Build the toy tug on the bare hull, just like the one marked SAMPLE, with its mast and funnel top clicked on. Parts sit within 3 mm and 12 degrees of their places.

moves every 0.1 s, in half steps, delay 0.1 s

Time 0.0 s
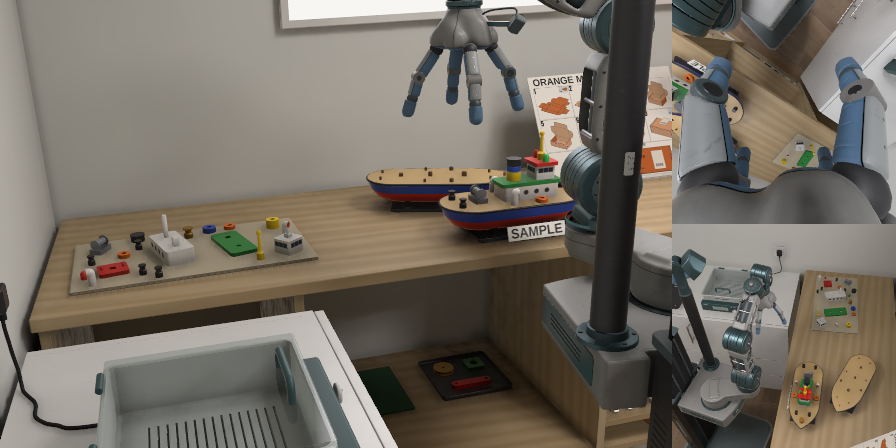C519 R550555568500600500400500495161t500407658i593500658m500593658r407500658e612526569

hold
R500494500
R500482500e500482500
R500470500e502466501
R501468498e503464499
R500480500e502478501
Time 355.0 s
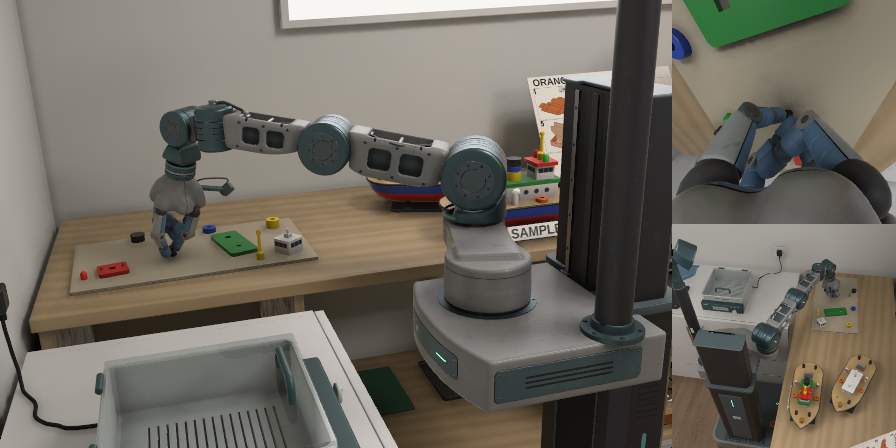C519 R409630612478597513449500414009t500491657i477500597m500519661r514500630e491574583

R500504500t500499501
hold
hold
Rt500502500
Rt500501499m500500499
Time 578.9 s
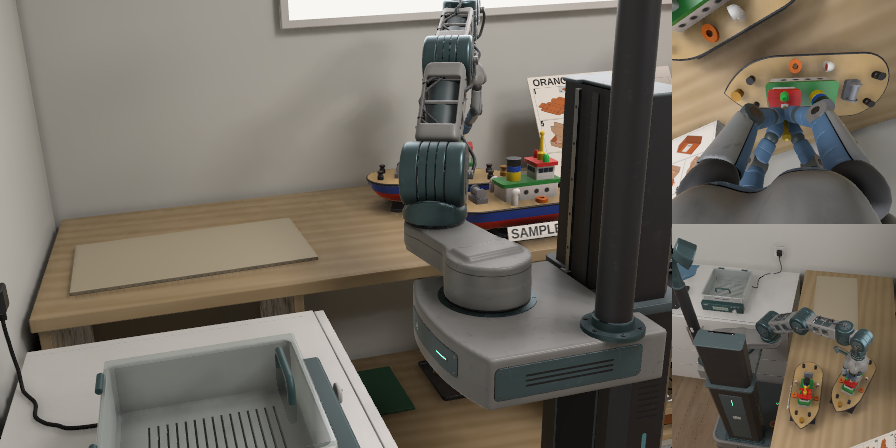C519 R568589682500600500443500582001t500492658i511500658m500512658r491500657e550543615

Rt501520488i468502478m504468478r524502484
R500500500t502520488i468502477m504468477r524502483
R500502500t502520488i468502477m504468477r524502483
R502504501t502520488i468502477m504468477r524502484
R500508500t502520488i468502477m504468477r524502484
R500510500t502520488i468502477m504468477r524502484
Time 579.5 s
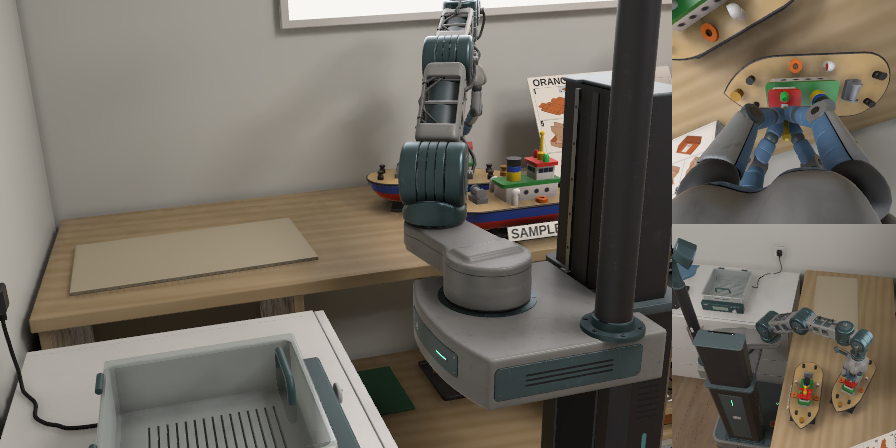C519 R569590682500600500443500582001t500492658i511500658m500512658r491500657e550543615

R500510500t502520488i468502477m504468477r524502484
R500514500t502519488i468502477m504468477r524502484
R500518500t502519488i468502477m504468477r524502484
R500520500t502519488i468502477m504468477r524502484
Rt502519488i468502477m504468477r524502484
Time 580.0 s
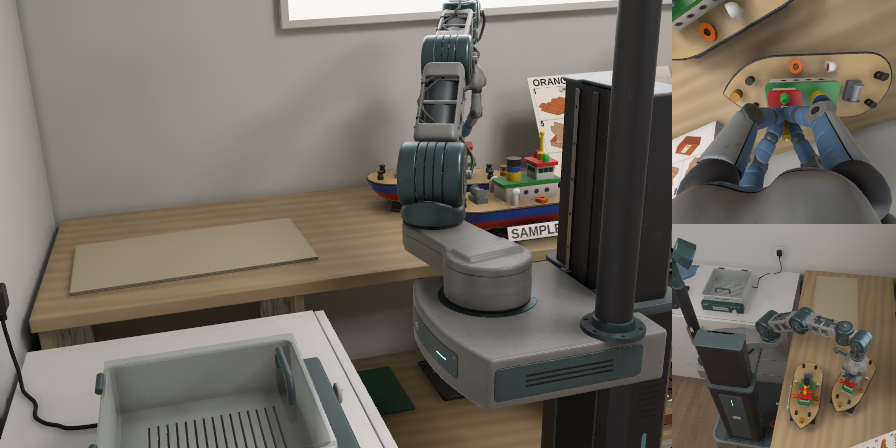C519 R569592682500600500443500582001t500492658i511500658m500512658r491500657e550543614

Rt502519488i468502477m504468477r523502484
Rt502519488i468502477m504468477r523502484
Rt502519488i468502477m504468477r523502484
R499506502t502519488i468502477m504468477r523502484
R499508502t502519488i468502477m504468477r523502485
R499512502t502519488i468502477m504468477r523502485
R499514502t502519488i468502477m504468477r523502485
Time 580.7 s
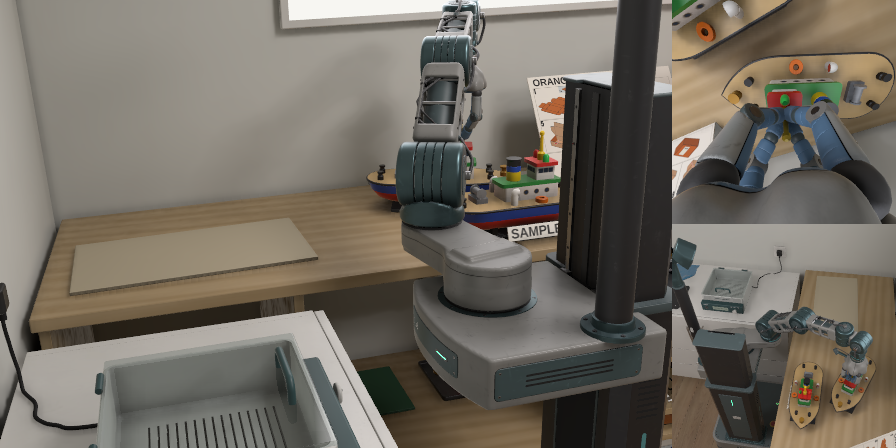C519 R569592682500600500443500582001t500492658i511500658m500512658r491500657e550543614

R499516502t502519489i468502477m504468477r523502485
R499518502t502519489i468502477m505468477r523502485
R501520503t502519489i468502477m505468477r523502485
Rt500521486i470500479m500469479r528500480
hold
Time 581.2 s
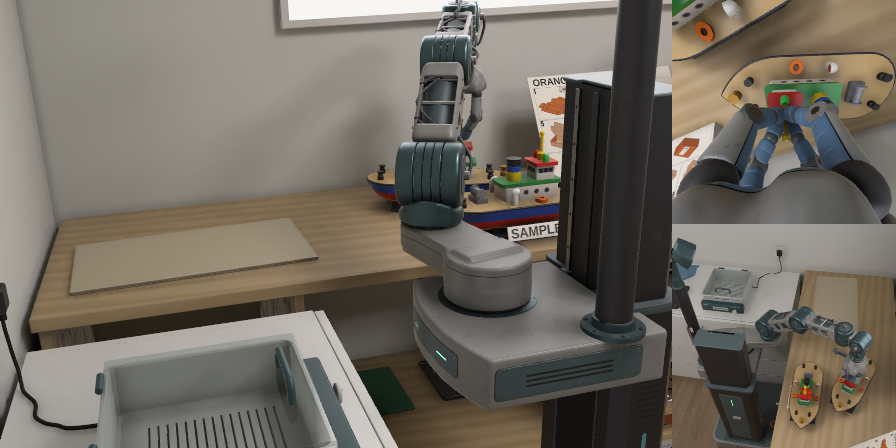C519 R569592682500600501443499582001t500492658i511500658m500512658r491500657e549543614

hold
R498514504
R499510502
R499504502
R499500502
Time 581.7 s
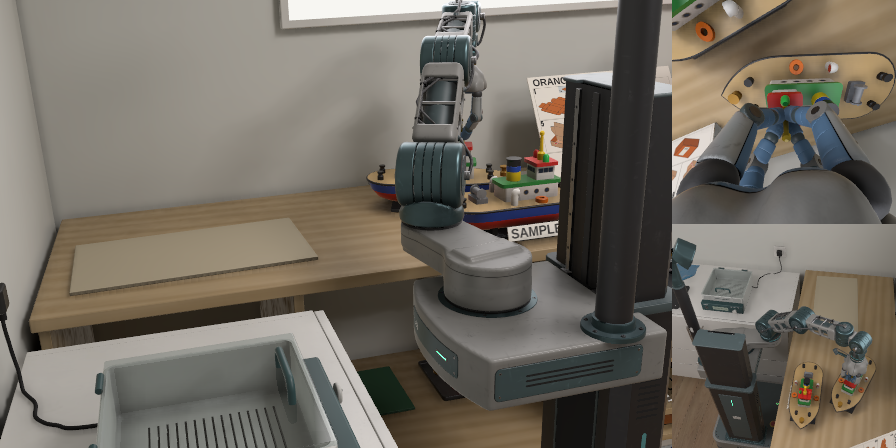C519 R569592682500600500443500582001t500492657i511500658m500512658r491500657e549543614

R499496502
R499494502
hold
hold
hold
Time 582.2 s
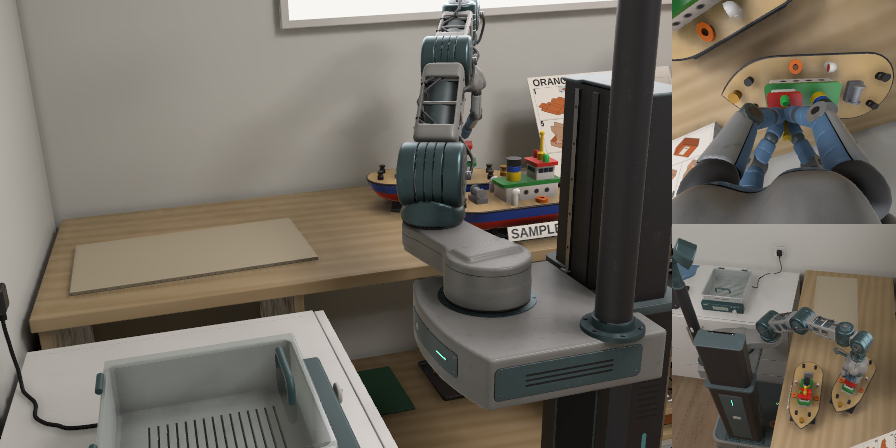C519 R568592682500600500443500582001t500492657i511500658m500512658r491500657e550543614

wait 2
R500502500
R500504500
R500504500
R500504500
hold
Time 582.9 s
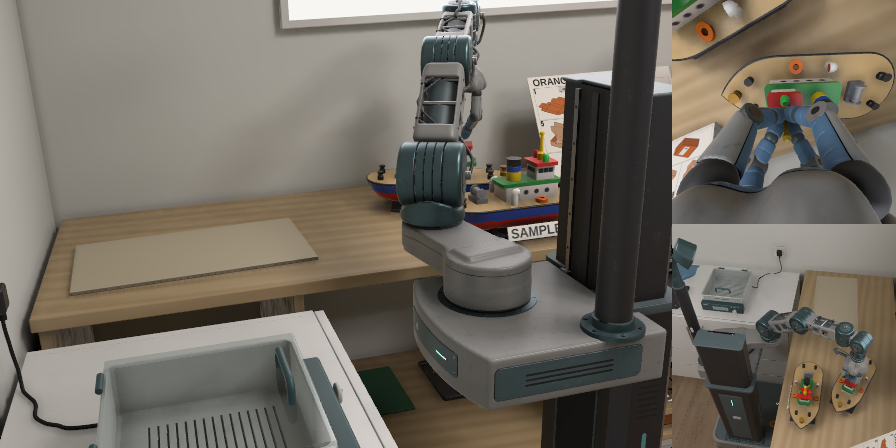C519 R569592682500600500443500582001t500492657i511500658m500512658r491500657e550543614

hold
hold
Rt500516491i476500485m500476485r521500486
Rt500506497i492500496m500491496r508500496
Rt500499500i501500500m500501500r499500500
Rt500497500i503500500m500503500r497500500
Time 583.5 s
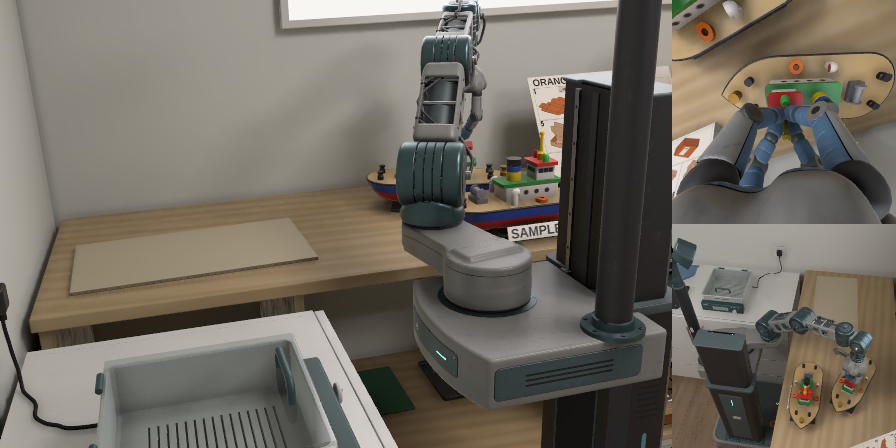C519 R569592682500600500443500582002t500491658i512500658m500512658r491500657e550543614

Rt500495499i505500499m500505499r495500499
Rt500489499i509500499m500509499r490500500
Rt500489499i509500499m500507499
Rt500494500i504500500m500503500r495500501
Rt500499500i499500500
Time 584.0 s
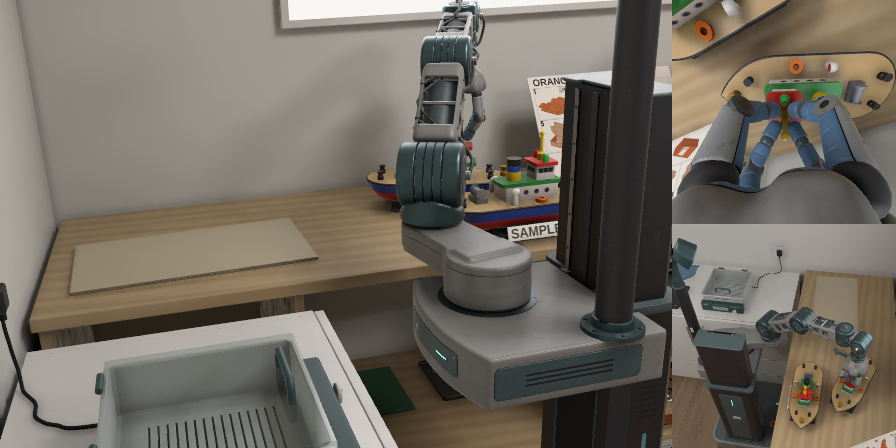C519 R569593682500600500443500582022t500479657i521500657m500521657r481500657e550543614

Ri498500500m500499500
Rm500499500
Rt500501501
hold
R500498500t500494500i507500500m500507500r493500500
R500488500t500490500i509500500m500510500r490500500
R500474500
R501458498i505500500m500505500
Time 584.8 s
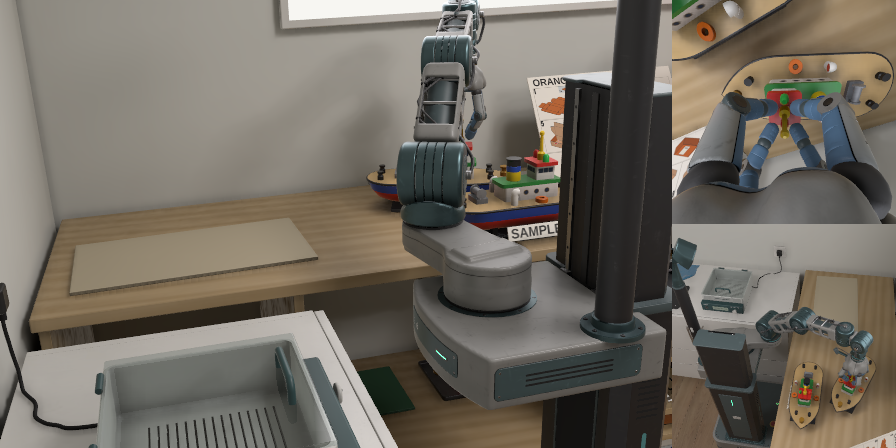C519 R568591682500600500443500582034t500473657i526500657m500526658r474500658e550543614

R502446496
R500432488
R497424473
R493428439e494448449
R490440410
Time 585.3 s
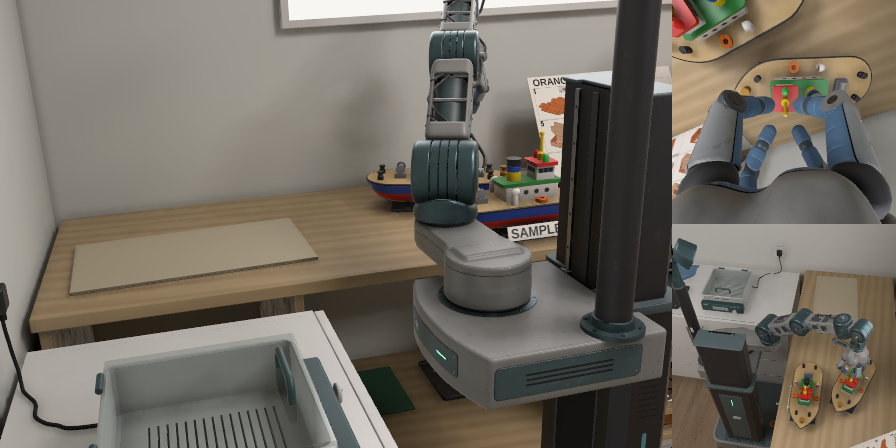C519 R568572676500600500443500582040t500470658i529500657m500529658r471500658e553537611

R488462397
R489488409
R493512434
R497522460
R499518481
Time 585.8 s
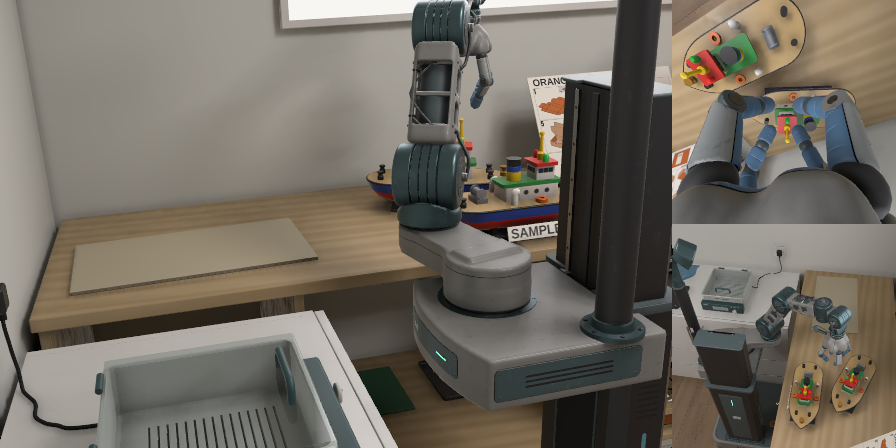C519 R566570655500600501443499582040t500470658i529500657m500529658r471500658e543525590

hold
hold
hold
hold
hold
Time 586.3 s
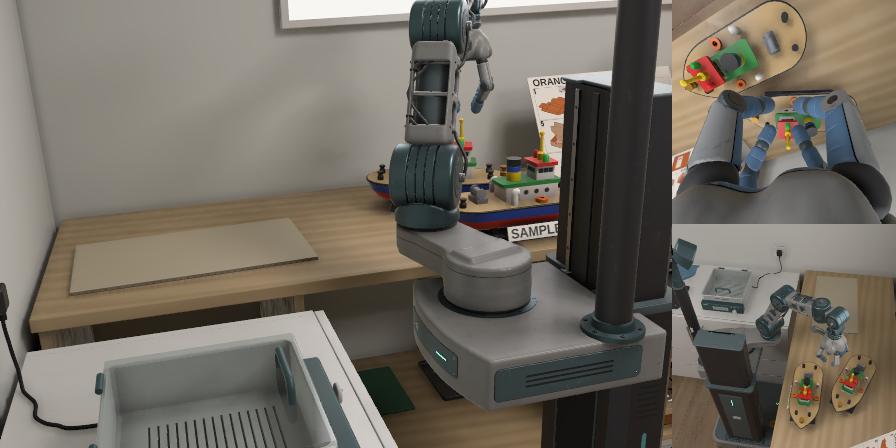C519 R566571655500600500443500582040t500470658i529500657m500529658r471500658e542525589

hold
hold
hold
hold
hold
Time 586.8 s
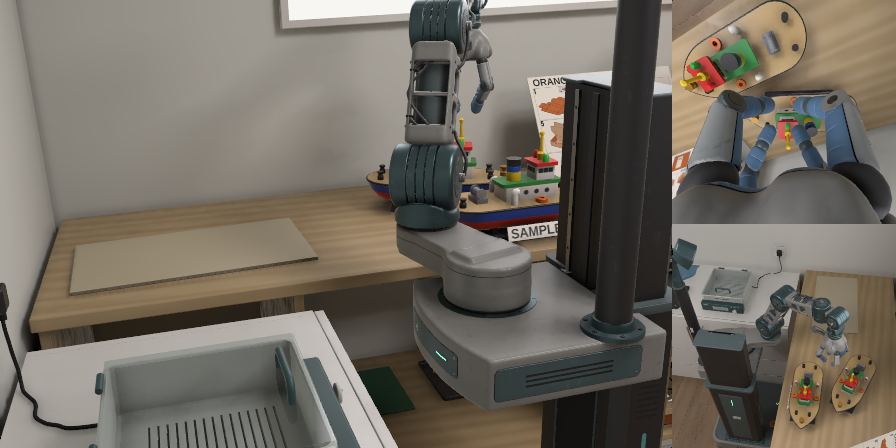C519 R566571655500600500443500582040t500470658i529500657m500529658r471500658e542525589

hold
hold
hold
hold
hold
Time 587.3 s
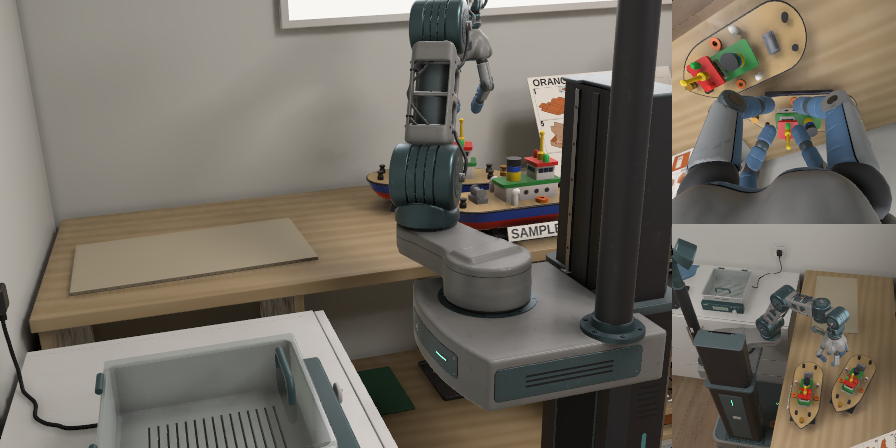C519 R566571655500600500443500582040t500470658i529500657m500529658r471500658e542525589

done
